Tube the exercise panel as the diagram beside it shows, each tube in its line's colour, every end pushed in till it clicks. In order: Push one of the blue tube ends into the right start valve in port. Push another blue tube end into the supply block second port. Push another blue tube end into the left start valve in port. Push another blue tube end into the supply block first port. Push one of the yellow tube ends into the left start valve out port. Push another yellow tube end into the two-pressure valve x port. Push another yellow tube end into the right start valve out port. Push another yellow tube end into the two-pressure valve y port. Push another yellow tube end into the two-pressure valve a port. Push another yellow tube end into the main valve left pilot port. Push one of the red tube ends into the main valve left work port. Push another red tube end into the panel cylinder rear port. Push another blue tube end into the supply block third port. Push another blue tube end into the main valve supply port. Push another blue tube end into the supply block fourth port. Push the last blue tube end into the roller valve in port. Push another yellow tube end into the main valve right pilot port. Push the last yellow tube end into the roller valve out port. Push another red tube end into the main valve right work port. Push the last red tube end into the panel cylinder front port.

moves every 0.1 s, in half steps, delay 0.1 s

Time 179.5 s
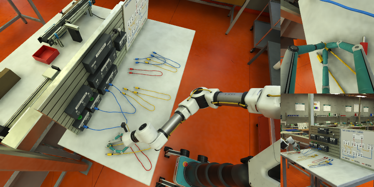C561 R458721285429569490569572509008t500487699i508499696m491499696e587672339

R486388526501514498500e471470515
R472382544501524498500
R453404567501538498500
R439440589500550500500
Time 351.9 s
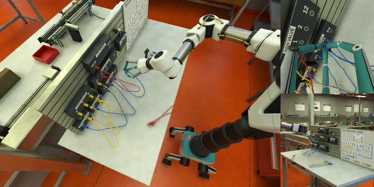C561 R479673386436569533562572469008t500487700i509499696m491498696e595622423

R404484491497486501500
R426490512499494502500
R448494514
R473496509
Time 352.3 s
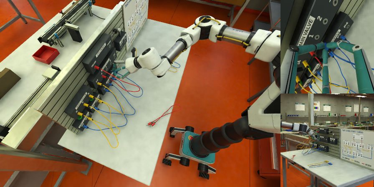C561 R463671384433569527564572474008t500487700i509499696m491498696e587619416

R489498502
hold
hold
hold
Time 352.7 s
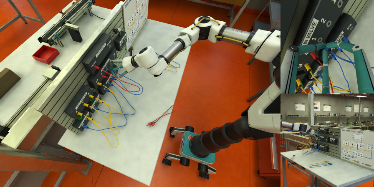C561 R460671385433569527564572474008t500487700i509499696m491498696e586619415

hold
hold
hold
R498498499500496500500
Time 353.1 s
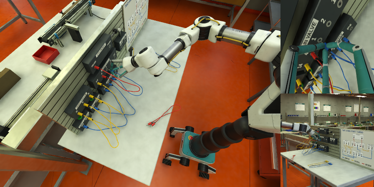C561 R460671385433569527564572474008t500487700i509499696m491498696e586619415

R493498500500494500500
R488498504500494500500
R485496505
R483494504
